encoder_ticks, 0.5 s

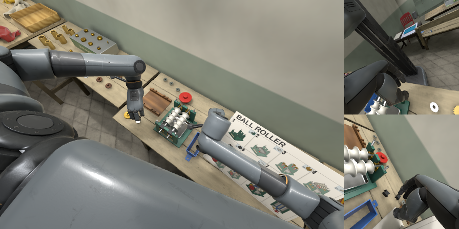R joints 24 34 -69 115 -5 -86 66, 452 -44 944, 3 -21 -98, 99 13 0, 36, tips 17 20 124, 26 73 125, 6 73 125, -13 40 67. L joints 40 81 -63 115 110 -84 -117, 361 304 970, 0 1 -100, 89 45 1, 21, tips 17 -28 123, 25 -65 125, 6 -65 125, -13 -40 67. Torso joints 810. Base. Head 22 60. Camera 112 25 1547, 46 18 -87, 37 -93 0
2321,2430,1264,3356,1992,1065,2801,36,17,20,124,26,73,125,6,73,125,-13,40,67,2498,2968,1334,3354,3299,1095,722,21,17,-28,123,25,-65,125,6,-65,125,-13,-40,67,810,0,0,2048,2295,2733

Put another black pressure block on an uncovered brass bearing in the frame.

2369,2339,1259,3117,2002,1160,2858,37,17,21,124,26,73,125,6,73,125,-13,40,67,2497,2970,1334,3356,3299,1095,721,21,17,-28,123,25,-66,125,6,-65,125,-13,-40,66,810,0,0,2048,2295,2733
